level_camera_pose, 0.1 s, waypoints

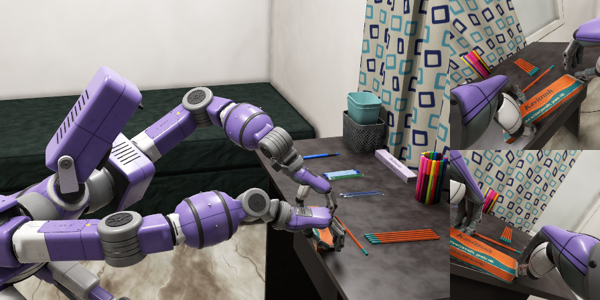R 241 696 1014, 49 87 5, 87 -49 -4, 10, tips 15 35 124, 21 60 125, 4 60 125, -12 60 122. L 231 713 1158, 1 98 -18, -99 3 11, 41, tips 15 -16 124, 21 -73 125, 4 -71 125, -12 -68 121. Camera 729, 0 41 91, 100 1 0
R560674504549587505587451496010t500500500i500500500m500500500r500500500 L558678539501598482401503511041t500500500i500500500m500500500r500500500

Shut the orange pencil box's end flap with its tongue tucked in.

R560674504549587505587451496011t500499500r500499500 L558679540502598482401504511026t500484498i500508498m500505498r500502500
